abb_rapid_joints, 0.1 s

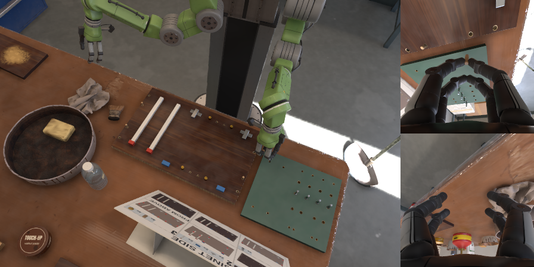R joints 78 -31 77 73 56 -127 -76, 216 -595 95, 24 -24 -94, 68 73 -1, 72, tips 18 -44 146, 18 44 146, -18 44 146, -18 -44 146. L joints -1 -41 96 57 42 -138 27, 445 230 95, 8 16 -98, -92 39 -1, 2, tips 18 8 147, 18 -11 147, -18 -6 145, -18 5 145. Torso joints 648. Base. Camera 983 112 1064, -48 -12 -87, -30 95 3
T_ROB_R: MoveAbsJ [77.6,-30.8,76.5,72.7,55.9,-126.7,-76.1], vmax, fine, tool0;
T_ROB_R: g_MoveTo 71.9;
T_ROB_R: Set_thumb [18.1,-43.9,146.4];
T_ROB_R: Set_index [18.4,44.0,146.1];
T_ROB_R: Set_middle [-18.4,43.6,146.1];
T_ROB_R: Set_ring [-18.4,-44.0,146.0];
T_ROB_L: MoveAbsJ [-1.3,-40.8,96.1,56.9,42.3,-137.7,27.1], vmax, fine, tool0;
T_ROB_L: g_MoveTo 2.3;
T_ROB_L: Set_thumb [17.9,7.5,147.0];
T_ROB_L: Set_index [18.4,-10.8,147.0];
T_ROB_L: Set_middle [-18.4,-5.5,145.2];
T_ROB_L: Set_ring [-18.4,5.4,145.3];
Set_torso [647.8];
Set_base [0.0,0.0,0.0];

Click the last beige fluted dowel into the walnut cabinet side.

T_ROB_R: g_MoveTo 72.7;
T_ROB_R: Set_thumb [18.2,-44.4,146.4];
T_ROB_R: Set_index [18.4,44.3,146.1];
T_ROB_R: Set_middle [-18.4,44.0,146.1];
T_ROB_R: Set_ring [-18.4,-44.4,146.0];
T_ROB_L: MoveAbsJ [-5.1,-44.4,94.2,60.3,41.1,-135.7,29.8], vmax, fine, tool0;
T_ROB_L: g_MoveTo 0.0;
T_ROB_L: Set_thumb [18.0,-4.6,141.4];
T_ROB_L: Set_index [18.4,7.0,138.9];
T_ROB_L: Set_middle [-18.4,6.7,138.7];
T_ROB_L: Set_ring [-18.4,-7.0,138.9];
